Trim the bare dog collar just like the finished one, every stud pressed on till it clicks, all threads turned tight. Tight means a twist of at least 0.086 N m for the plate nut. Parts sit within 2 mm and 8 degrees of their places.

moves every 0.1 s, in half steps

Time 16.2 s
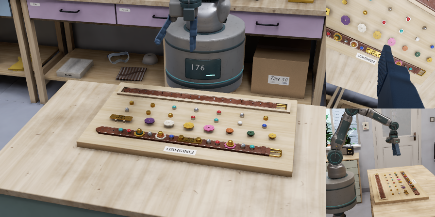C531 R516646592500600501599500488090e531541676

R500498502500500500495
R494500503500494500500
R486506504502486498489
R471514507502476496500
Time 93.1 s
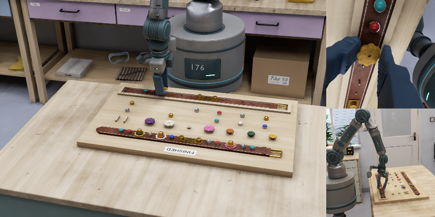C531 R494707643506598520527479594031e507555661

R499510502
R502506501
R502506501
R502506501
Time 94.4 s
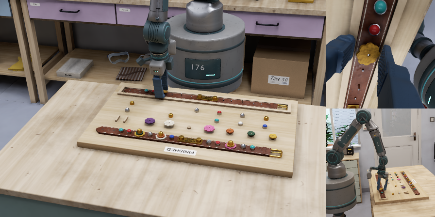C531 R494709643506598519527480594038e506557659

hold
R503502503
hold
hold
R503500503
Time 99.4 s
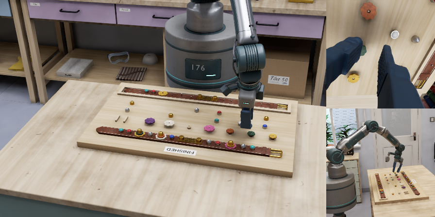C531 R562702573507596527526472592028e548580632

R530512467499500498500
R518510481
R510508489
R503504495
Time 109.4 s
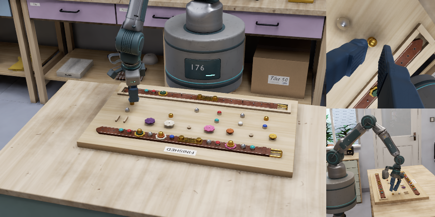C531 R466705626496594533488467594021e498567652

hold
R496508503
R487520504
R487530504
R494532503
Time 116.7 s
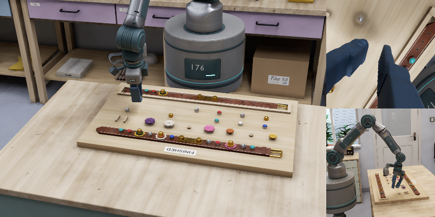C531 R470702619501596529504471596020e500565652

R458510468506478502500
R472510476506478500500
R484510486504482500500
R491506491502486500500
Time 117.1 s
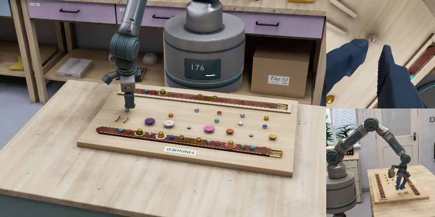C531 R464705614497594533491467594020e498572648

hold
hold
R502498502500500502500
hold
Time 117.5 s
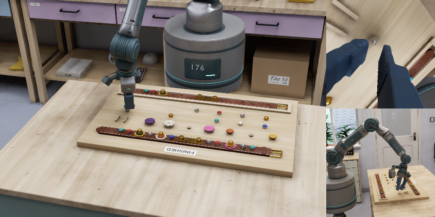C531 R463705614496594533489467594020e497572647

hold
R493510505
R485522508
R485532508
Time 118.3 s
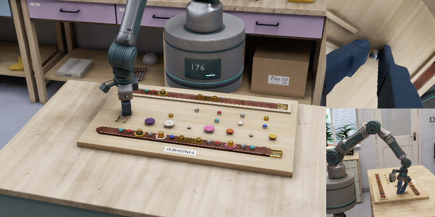C531 R461712614496595532489468594018e494577645

R501516508502500500495
hold
hold
hold
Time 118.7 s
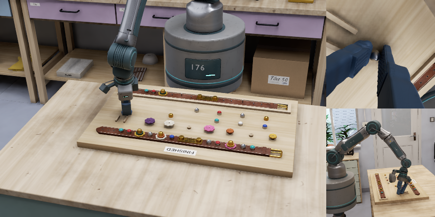C531 R461713614496595532489468594014e494578645

R501508508502500500497
R501498508
R503482508
R507462509500500502496
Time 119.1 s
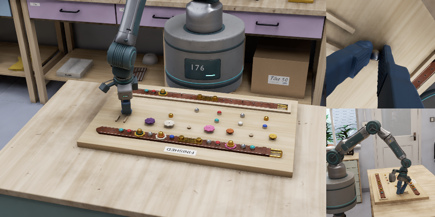C531 R460711615497594533489467594014e494577645

R517450510500502502509
R531450514500506500500
R548462522500510498500
R565474531500514498500
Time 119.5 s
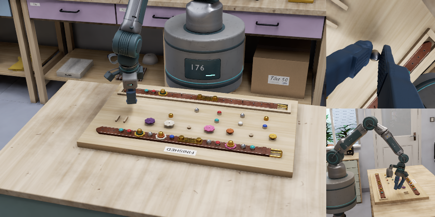C531 R467703618498595533494467594014e498569649

R581484539502518500500
R591492544502518500500
R599496547500518500500
R598498548500518498500
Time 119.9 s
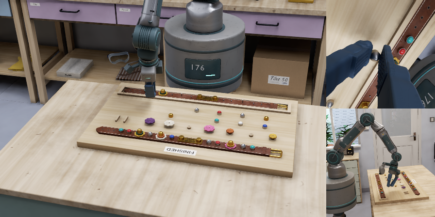C531 R485702627501594533506467594014e506562653

R591500545500520498500
R581504539500520498500
R565506532500520498500
R550508524500518498500
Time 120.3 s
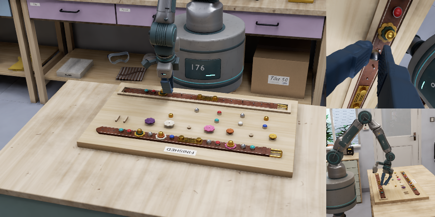C531 R500703634506594532518467593014e513558655

R533510517500516498500
R520508510500514498500
R510504506
R503500503500504500500
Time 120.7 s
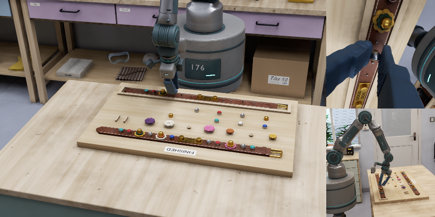C531 R504704635509594532525467591014e513558654

hold
hold
R495506512
R491516521
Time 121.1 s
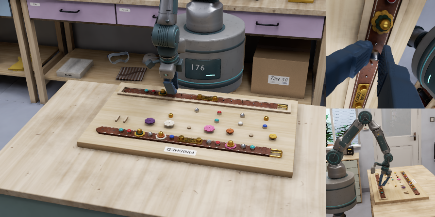C531 R503705637509594532526467591014e513558654

R491522519
R496522509
R499518502
R501512502
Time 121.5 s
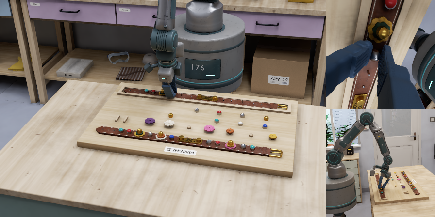C531 R502710638509594532526467591014e511561652

R501504502
R502500501
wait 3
R501498502500500500510
R501498502500500500503
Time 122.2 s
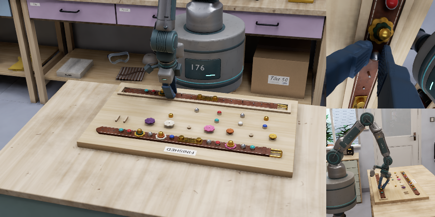C531 R502710638509594532526467591014e510562651

R501492504498500501500
R502480501492500502500
R502472499488500503500
R500472492485500504500
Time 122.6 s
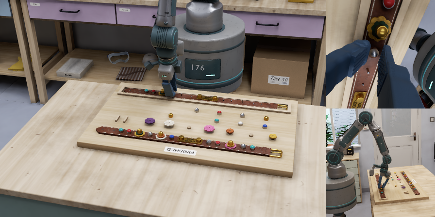C531 R502707638508596528526471592017e512558655

R496484485486500504500
R495496481
R496506485
R500514494498500501500
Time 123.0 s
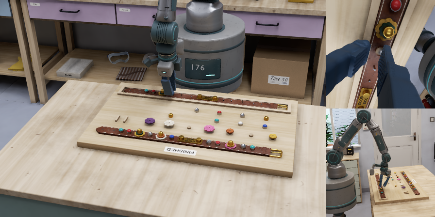C531 R501706635506597522526477594017e512557656

R503522503
R502530508
R502534508
hold
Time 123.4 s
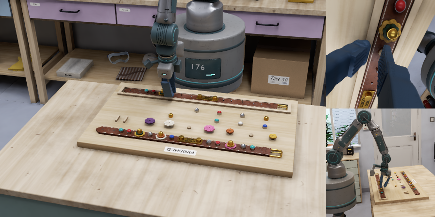C531 R501708634506598521527478594017e512558655

hold
R502514506
R501494504
R501480498
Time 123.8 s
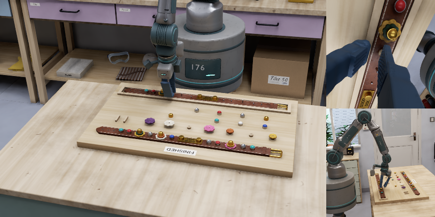C531 R501707634507597522526477594017e512558655

R503470489498500501503
R503472474
R503478458500500500509
R501486435
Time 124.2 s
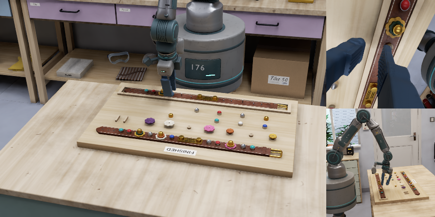C531 R501703629506597522526478594026e514556657

R503490420498500501505
R505494412
R504496408498500501506
R503498406
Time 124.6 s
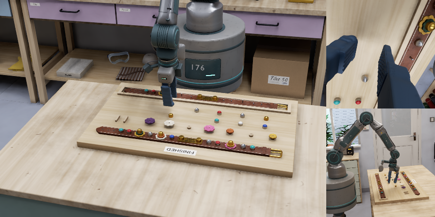C531 R501702612506598521527478594037e515561650

R502498408498500501503
R502500416
R504504431
R502508448
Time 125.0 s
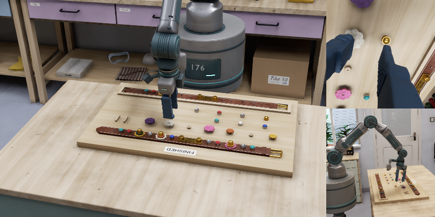C531 R501702594506598521527478594040e516569643

R503508464
R502506477
R501504487
R501502496498500501500
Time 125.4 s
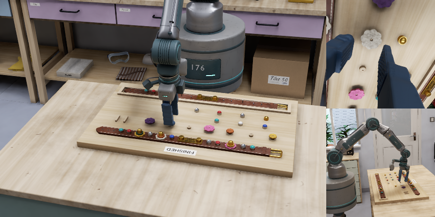C531 R502704588506598521527478594040e516572639

hold
hold
hold
R494508510
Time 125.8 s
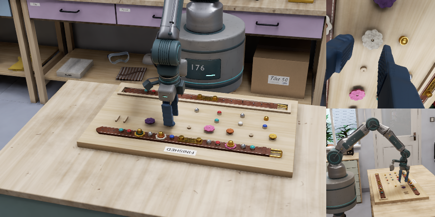C531 R502704588506598520527479594040e516573639

R486518518
R486526518500502500500
R492524510
R497520505
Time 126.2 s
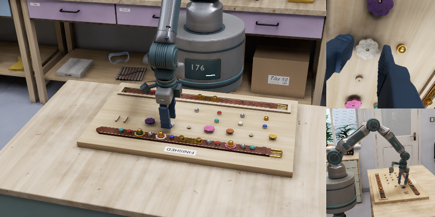C531 R499709591506598520527479594040e514574639

R501512502
R500504500
hold
hold
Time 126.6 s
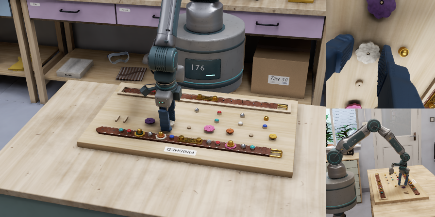C531 R499711591506598520527479594040e514576638

R501498502498500501490
hold
R502498501500500500500
hold
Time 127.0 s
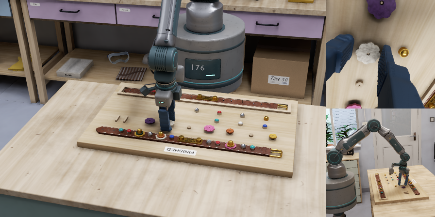C531 R499711591506598520527479594040e514575638

hold
hold
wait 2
R501496504
R501490504
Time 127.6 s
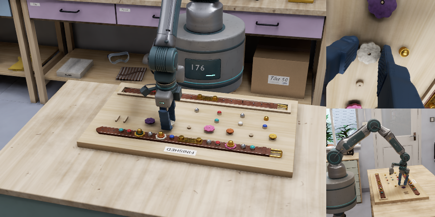C531 R499711591506598520527479594033e514576638

R501482504
R502472506
R505464509
R508464523
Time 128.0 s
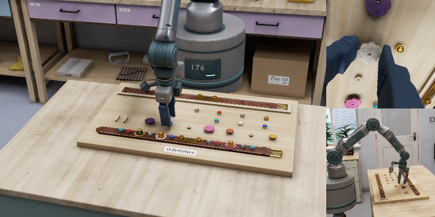C531 R499706591506598520527479594033e514572640

R515468539
R521476559
R528484575
R534492590
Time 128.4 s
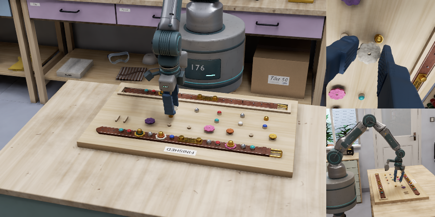C531 R503702602506598519527480594033e517564647

R538496597
R539498601
R537498600
R532500591
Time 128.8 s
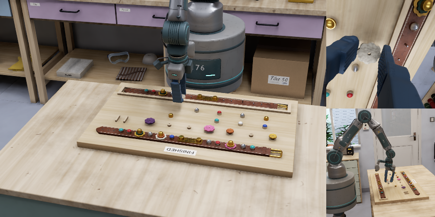C531 R510702621506598519527480594033e520556655

R528504575
R522508556
R516510541
R510508528
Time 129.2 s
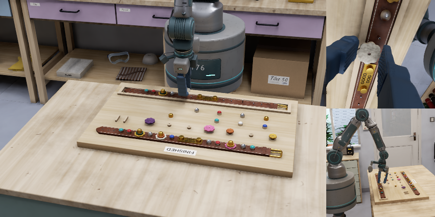C531 R515703633506598520527479594033e522553658

R505504517
hold
R501498504
hold
hold
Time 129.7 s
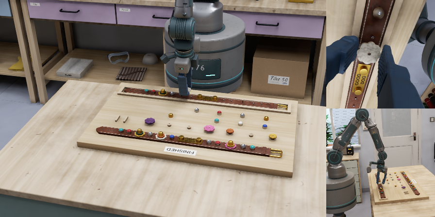C531 R516704636506598520527479594033e522553658

R486508508
R473516516
R475516515
R488510508
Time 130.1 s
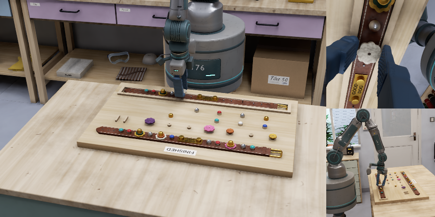C531 R511707638506598520527479594033e518554657

R499510502
R502510501
R502506501
hold
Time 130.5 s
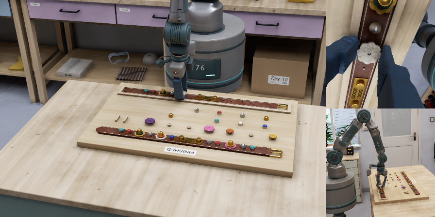C531 R511709638506598520527479594033e518556655

hold
R501502504
R501504504500500500510
R501504504500502500505
hold
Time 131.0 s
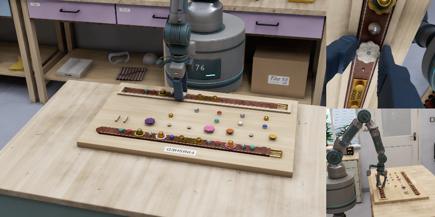C531 R512709638506598520528479594038e517556655

hold
hold
R501492504
R503484503
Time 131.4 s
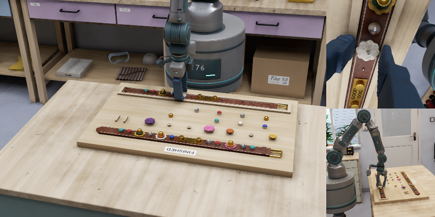C531 R511709638506598520528480594038e518556655

R504472501
R505466496500500500490
R513468482
R523474466502498499500
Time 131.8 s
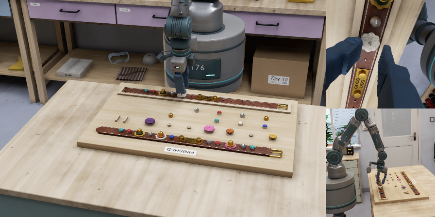C531 R513703636506598520528480594028e520553659

R536482444
R545488427502500499500
R555494414502500499500
R559496406
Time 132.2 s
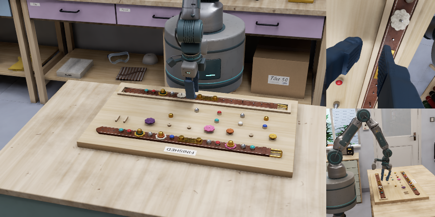C531 R522701620506597522527477594028e526555654

R559498402501500498500
R560498402501500498500
R560498402501500498500
R560498402501500498500
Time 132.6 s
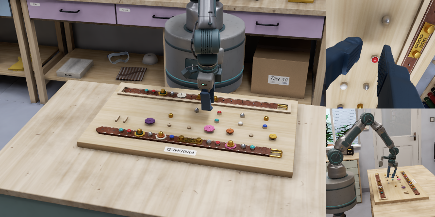C531 R534701600506597524527475593028e533563645

R560498402501500498500
R559498405
R553502415501500498500
R544506428
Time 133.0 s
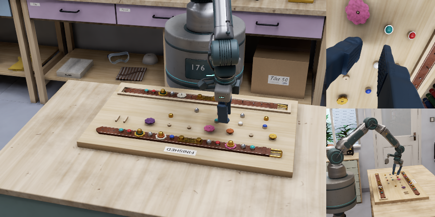C531 R545702581507596526527473592028e539573636

R533510445501500498500
R523510463
R514508477
R507504488500500500500
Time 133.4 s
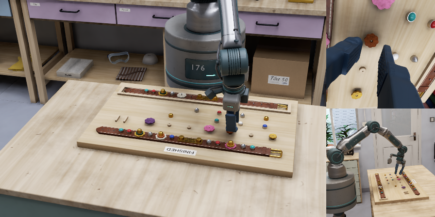C531 R550704574508596527526472592028e542581631

R503502495
hold
hold
hold
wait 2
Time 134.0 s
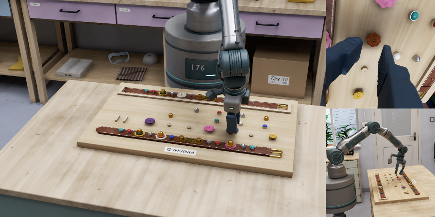C531 R550704573507596527527472592028e542582630

R495496504
hold
hold
hold
R492508508
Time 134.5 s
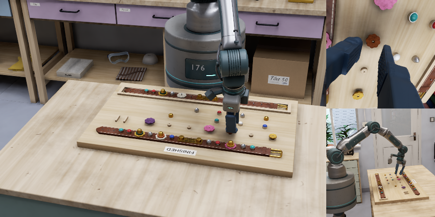C531 R550704573507596527527472592028e542582630

R486518516
R486526516
R491526511
R495522504500498500500
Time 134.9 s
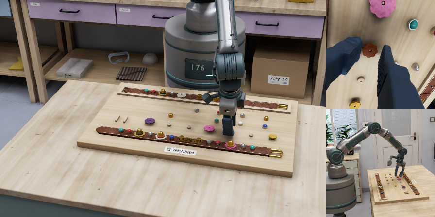C531 R548709576508596527526472592028e541583629

R498514501
R500506500
hold
hold
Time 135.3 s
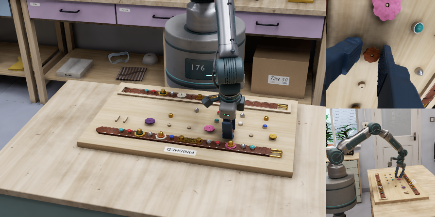C531 R547711575507596527526472592028e541585629

R499496502500500500491
hold
hold
hold
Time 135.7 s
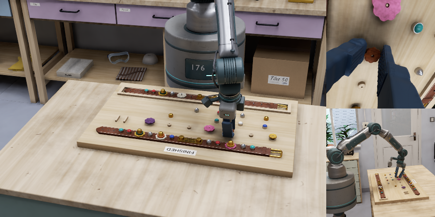C531 R547711575507596528526472592022e541585629

hold
R499490502500500500496
R499482502
R497470505
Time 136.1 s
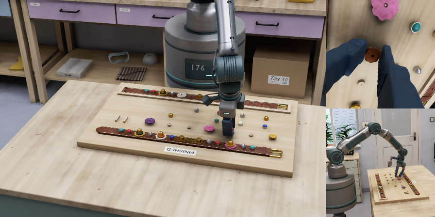C531 R547709575507596528526471592022e541584629

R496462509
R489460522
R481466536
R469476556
